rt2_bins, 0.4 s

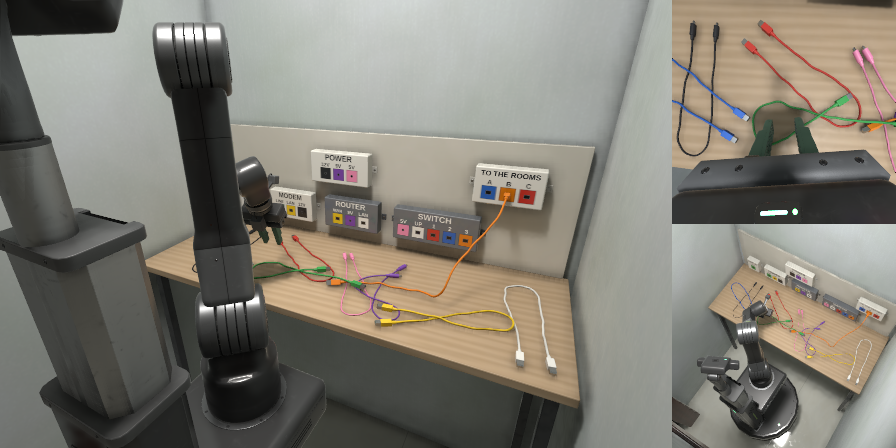R 409 175 107, 38 8 -92, 20 -98 0, 30. Base. Camera -345 -433 555, 81 43 -39, 46 -89 -2

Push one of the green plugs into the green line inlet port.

0 140 99 125 129 121 38 186 128 128 128
